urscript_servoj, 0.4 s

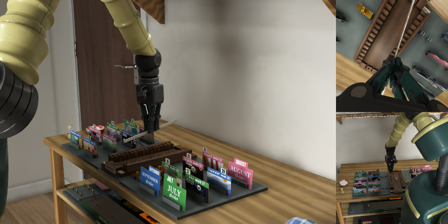R joints 140 -13 2 104 15 -34 1, 740 -100 117, 4 0 -100, 5 100 0, 3. Torso joints 604. Camera -486 -1029 541, 80 56 -24, 57 -82 -2
servoj([2.4476, -0.2309, 0.0411, 1.8194, 0.2644, -0.5888, 0.0135])
rq_move(249)
set_torso([0.604])

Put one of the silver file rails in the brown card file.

servoj([2.4761, -0.2335, 0.0025, 1.9329, 0.3533, -0.5181, 0.1573])
rq_move(255)
